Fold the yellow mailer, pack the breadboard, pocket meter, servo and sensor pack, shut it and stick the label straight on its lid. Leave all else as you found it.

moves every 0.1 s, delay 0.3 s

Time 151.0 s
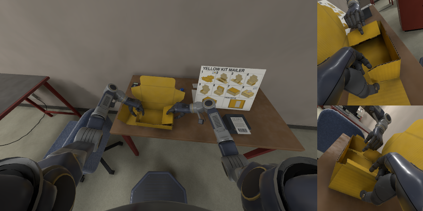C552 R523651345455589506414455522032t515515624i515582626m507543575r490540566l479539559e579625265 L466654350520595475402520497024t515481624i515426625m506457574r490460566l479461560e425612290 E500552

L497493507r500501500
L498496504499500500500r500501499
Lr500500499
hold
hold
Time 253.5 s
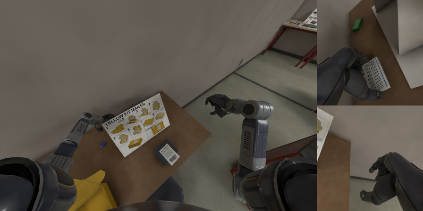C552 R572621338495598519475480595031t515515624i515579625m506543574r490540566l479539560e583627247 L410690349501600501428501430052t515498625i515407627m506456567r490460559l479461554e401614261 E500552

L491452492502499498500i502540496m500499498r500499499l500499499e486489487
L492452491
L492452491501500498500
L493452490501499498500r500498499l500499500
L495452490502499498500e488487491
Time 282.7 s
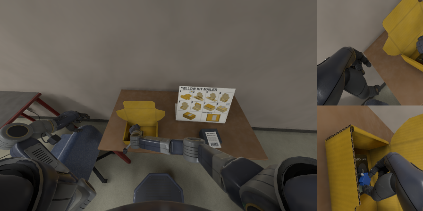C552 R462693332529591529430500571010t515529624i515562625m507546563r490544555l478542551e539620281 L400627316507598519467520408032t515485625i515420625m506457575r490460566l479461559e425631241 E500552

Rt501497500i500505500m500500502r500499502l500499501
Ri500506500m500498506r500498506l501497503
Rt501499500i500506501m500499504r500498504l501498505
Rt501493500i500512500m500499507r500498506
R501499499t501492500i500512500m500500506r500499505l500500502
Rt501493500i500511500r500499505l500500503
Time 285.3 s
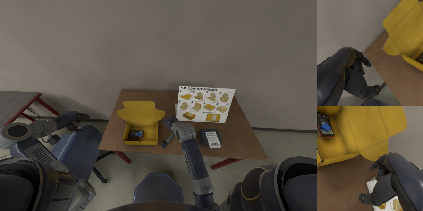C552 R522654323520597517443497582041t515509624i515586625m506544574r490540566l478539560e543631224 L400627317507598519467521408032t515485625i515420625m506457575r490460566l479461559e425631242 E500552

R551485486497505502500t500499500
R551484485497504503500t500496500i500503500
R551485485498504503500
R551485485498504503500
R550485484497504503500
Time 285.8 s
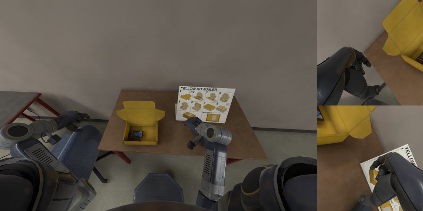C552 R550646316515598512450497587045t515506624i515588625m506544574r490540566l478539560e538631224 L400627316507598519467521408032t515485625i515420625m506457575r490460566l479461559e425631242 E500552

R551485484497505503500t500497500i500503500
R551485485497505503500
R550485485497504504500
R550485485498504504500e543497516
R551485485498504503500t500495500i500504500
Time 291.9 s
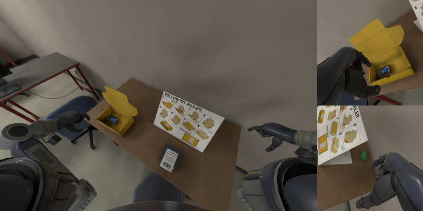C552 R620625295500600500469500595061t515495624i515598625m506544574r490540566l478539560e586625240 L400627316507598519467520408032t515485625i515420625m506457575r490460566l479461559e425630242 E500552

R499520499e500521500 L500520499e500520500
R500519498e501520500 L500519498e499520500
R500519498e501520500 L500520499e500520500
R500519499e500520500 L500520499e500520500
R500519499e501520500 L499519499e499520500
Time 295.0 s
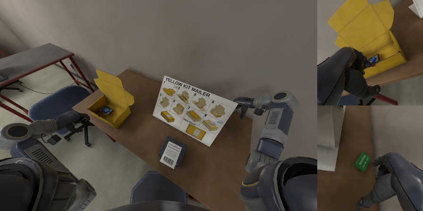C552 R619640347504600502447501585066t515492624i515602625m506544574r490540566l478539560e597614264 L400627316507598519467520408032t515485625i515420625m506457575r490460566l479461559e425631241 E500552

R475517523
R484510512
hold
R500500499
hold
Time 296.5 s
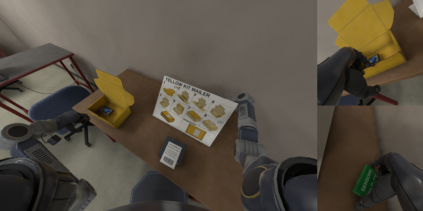C552 R605663368504600503448500585066t515492624i515602625m506544574r490540566l478539560e590613275 L400627316507598519467520408032t515485625i515420625m506457575r490460566l479461559e425631241 E500552

R500500499t500505500i500494500
Rt500505500i500496500
Rt500505501i500494501
Rt501517501i501482501m500500498r500500498l501500498
Rt501528499i502472499m500500497r500500497
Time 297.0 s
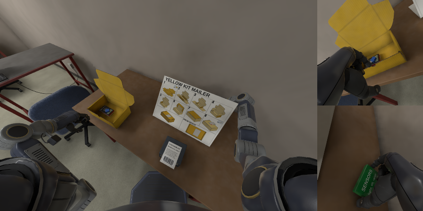C552 R605663368504600503448500585057t515497624i515595625m506544574r490540566l478539560e590613275 L400627316507598519467520408032t515485625i515420625m506457575r490460566l479461559e425631241 E500552

Rt502538495i503463494m500500497r500500497l501500497
Rt502538495i503462494m500500497r500500497
Rt502539494i503461493m500500497r500500497l501500498
Rm500500497r500500497l500500498
Rm500500497r500500497l500500498
R500500499
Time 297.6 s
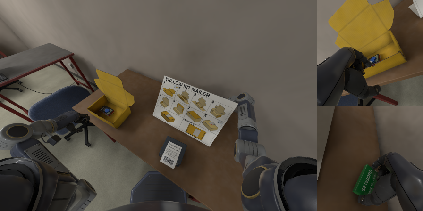C552 R605663368504600503448500585046t515504625i515588626m506544571r490540562l479539556e590613275 L400627316507598519467520408032t515485625i515420625m506457575r490460566l479461559e425631241 E500552

R500497499i505461493m500500497r500501498l500501498
R502492498
R515482489501502501500m500500497r499501498l500501498
R528475478500504501500
R532474470500505501500
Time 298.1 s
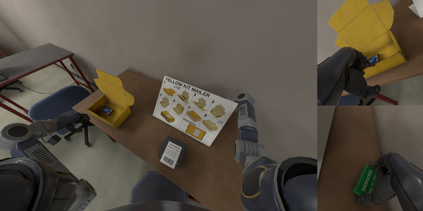C552 R605663368504600503448500585046t515505625i514588626m506544566r491540558l479540553e590613275 L400627316507598519467520408032t515485625i515420625m506457575r490460566l479461559e425631241 E500552

R530475467500504501500m500501499r500502499l500501499
R528475466499504501500e512501481
R525475464499504501500e511501481
R519476461499504501500e506504479
R512477457499505501500
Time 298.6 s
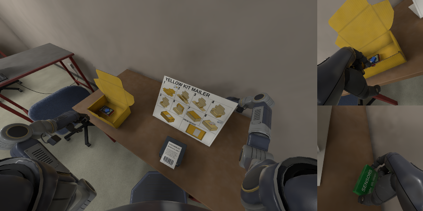C552 R617651357503600503454499589046t515505625i515588626m506544563r490542556l478541551e594615268 L400627316507598519467520408032t515485625i515420625m506457575r490460566l479461559e425631241 E500552

R503479454499505501500
R496481453499504501500
R490483453499504501500
R488484454499504501500
R487485454499504501500
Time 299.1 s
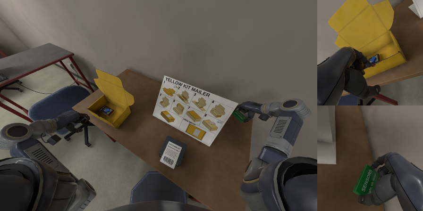C552 R626638335502600502462499592046t515505625i515588626m506545562r490543556l478542551e596618256 L400627316507598519467520408032t515485625i515420625m506457575r490460566l479461559e425631241 E500552

R487485453499504502500
R487485454499504502500
R488486458499503501500
R492492474499502501500t504539494
hold
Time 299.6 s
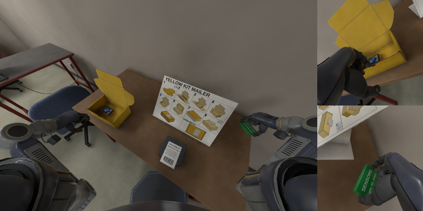C552 R620630310501600502469499595046t515505625i515588626m506545562r490543556l478542551e587625245 L400627316507598519467520408032t515485625i515420625m506457575r490460566l479461559e425631241 E500552

hold
hold
R500499499
hold
hold
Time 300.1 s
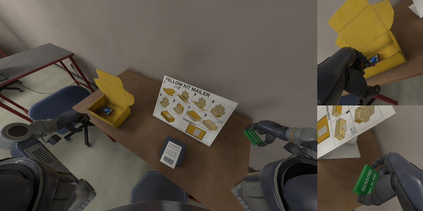C552 R617626299500600501473499596046t516505625i515588626m506545562r490543556l478542551e583627242 L400627316507598519467520408032t515485625i515420625m506457575r490460566l479461559e425631242 E500552

R500499499
R500499499
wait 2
B500502499
B499506497
B499513494
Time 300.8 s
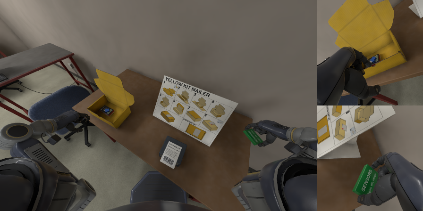C552 R617626299500600501473499596046t516505625i515588626m506545562r490543556l478542551e584627242 L400627316507598519467520408032t515485625i515420625m506457575r490460566l479461559e425631241 E500552

B498521490
B498528487
B498534484
R498498499 B497541481
B496547478
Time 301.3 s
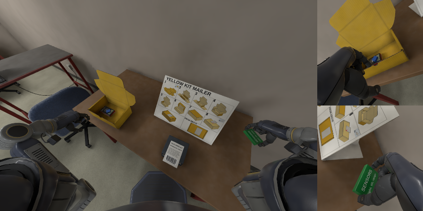C552 R617626299500600501473499596046t516505625i515588626m506545562r490543556l478542551e584627243 L400627316507598519467520408032t515485625i515420625m506457575r490460566l479461559e425631241 E500552

B497551475
B497556473
B496560471
B496564470
B496567468
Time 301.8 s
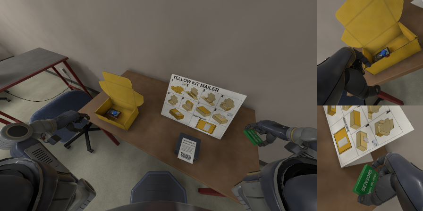C552 R617626299500600501472499596046t516505625i515588626m506545562r490543556l478542551e586627244 L400627317507598519467520408032t515485625i515420625m506457575r490460566l479461559e427631241 E500552

B496569467
B496570466
B496571466
B496572466
B496571467
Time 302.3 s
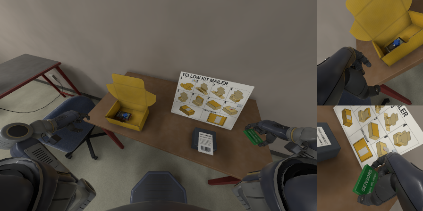C552 R617626299500600501472499596046t516505625i515588626m506545562r490543556l478542551e587627244 L400627317507598519467520408032t515485625i515420625m506457575r490460566l479461559e428631241 E500552

B496569467
B496567468
B496564469
B496560471
B496556473
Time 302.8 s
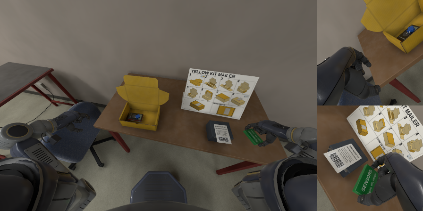C552 R617626299500600501473499596046t516505625i515588626m506545562r490543556l478542551e588627244 L400627317507598519467520408032t515485625i515420625m506457575r490460566l479461559e429631241 E500552

B496552476
B497547478
B497541480
B497535483
B498528487
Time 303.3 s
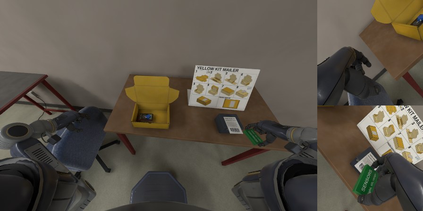C552 R617626299500600501473499596046t516505625i515588626m506545562r490543556l478542551e587627243 L400627317507598519467520408032t515485625i515420625m506457575r490460566l479461559e428631241 E500552

B499521490
B499514493
B499507496
hold
hold
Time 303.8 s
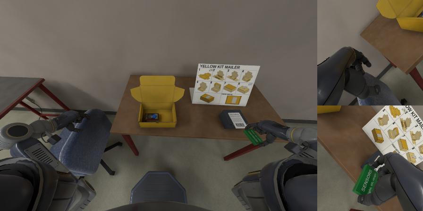C552 R617626299500600501473499596046t516505625i515588626m506545562r490543556l478542551e585627243 L400627317507598519467521408032t515485625i515420625m506457575r490460566l479461559e426631241 E500552

hold
hold
hold
R481500512500501500500
R463502524500503499500
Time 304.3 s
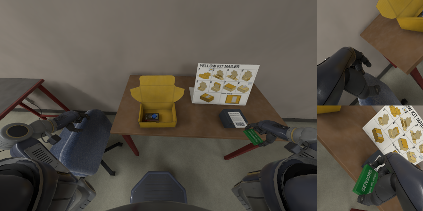C552 R617626299500600501473499596046t516505625i515588626m506545562r490543556l478542551e583627242 L400627316507598519467520408032t515485625i515420625m506457575r490460566l479461559e424631241 E500552

R455503530500504499500
R455503530500504499500
R456503529501503499500
R457502529501503500500
R457502529500503500500
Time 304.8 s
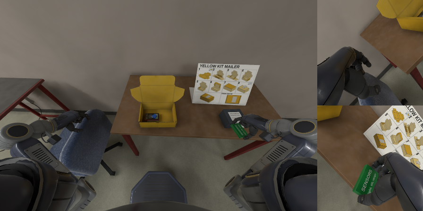C552 R602627309501600500477500597046t516505625i515588626m506545562r490543556l478542551e578629244 L400627316507598519467520408032t515485625i515420625m506457575r490460566l479461559e425631241 E500552

R456503529500503499500
R456503529501504499500
R456503529501504500500
R456503528501503500500e505497514
R456503526501503499500
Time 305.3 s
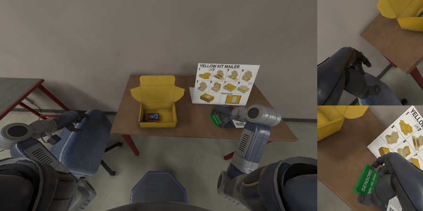C552 R578629326502600500482501598046t516505625i515588626m506545562r490543556l478542551e571631248 L400627316507598519467520408032t515485625i515420625m506457575r490460566l479461559e425631241 E500552

R454503523501503499500
R452503521501503500500
R451504518500504500500
R450505515500504500500
R450505511501503500500
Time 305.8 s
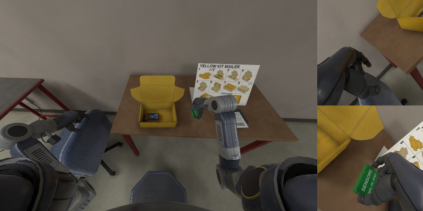C552 R554631340504600500489500599046t516505625i515588626m506545562r490543556l478542551e573629257 L400627316507598519467520408032t515485625i515420625m506457575r490460566l479461559e425631241 E500552

R449505509501503499500
R449506508501504499500e488489529
R450509508500504500500
R460521506
R472534504501501500500
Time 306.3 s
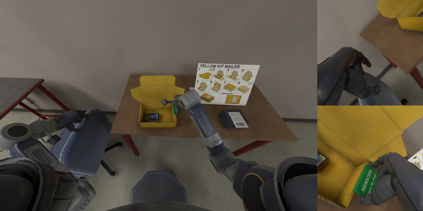C552 R526634348505600500495500600046t516505625i515588626m506545562r490543556l478542551e569626271 L400627316507598519467520408032t515485625i515420625m506457575r490460566l479461559e425631241 E500552

R486545501501501500500
R496547499
R501537499
R502524499
R502516499
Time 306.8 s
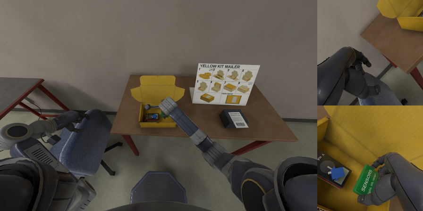C552 R510651351506600500499500600046t516505625i515588626m506545562r490543556l478542551e563625275 L400627316507598519467520408032t515485625i515420625m506457575r490460566l479461559e425631241 E500552

R502512499
R501507499t502539493
hold
hold
hold
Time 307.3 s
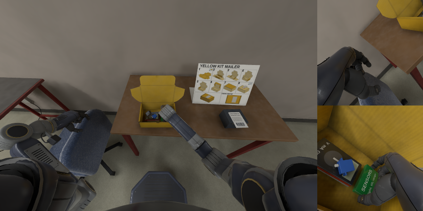C552 R510662351506600500499500600047t516505625i515588626m506545562r490543556l478542551e562627270 L400627316507598519467520408032t515485625i515420625m506457575r490460566l479461559e425631241 E500552

Rt501529497i502470496 L509496508499498495500
Rt500510500i500490500 L517493516499496490500
Rt500499500i500501500 L520493519499495488500
R502497499500500501500t500498500i500502500 L519493519498495487500
R503479498501501507500t500498500i500503500e505499500 L519492519498495487500
R503459499502503512500t500501500i501500500 L520492518499495488500
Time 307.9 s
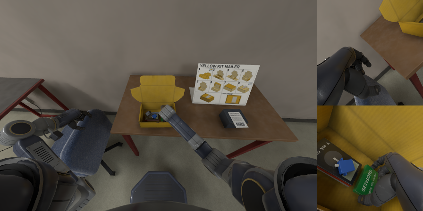C552 R510662351506600501499499600047t515504625i515588626m506545562r490543556l478542551e562628270 L404626320514597518471522407032t515485625i515420625m506457575r490460566l479461559e424630243 E500552

R504450498502503515500t500498500i500502500m500500501 L520492517499495488500
R506450498503503515500t500499500i500501500m500499505r500497503l500499501 L519493518499495487500
R516455498503503516500m500499506r500498506l501498505 L519493518499495487500
R528462498503503517500t500503500i500499500m500499510r500498510l501498509 L519493518499495488500t500497500i500503500
R540472497502503516500t500509501i500492501m500499506r500500506l501499506 L519494518499495488500t500492499i500507500m500500499
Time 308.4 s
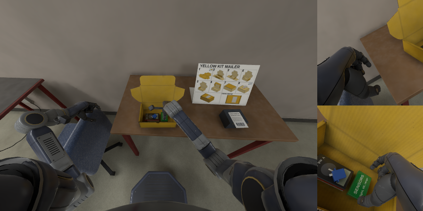C552 R510648351490599503503497600051t515501625i515591626m506545563r490543556l478542551e564627269 L415622330535592517485523404032t515485625i515420625m506457575r490460566l479461559e423630246 E500552

R547480496502503515500t500502500i500498500m500500505r500500504l500500504 L519495518499496488500t500498500i500503500
R550484496503503515500t500504500i500497500m500500501r500500501l500500501 L517495519499496488500t500491499i500508499m500500499
R550484496503503515500t501514499i501487499m500500498r500500498l500500498 L516495519498495488500t500502500i500498500m500500501
R549484496503503515500t500502499i500498499m500500501r500500501l501500500 L516496520498495487500t500503500m500500501
R549485497502503515500t500505499i500496499m500500501r500501500e508500492 L516497521499495487500
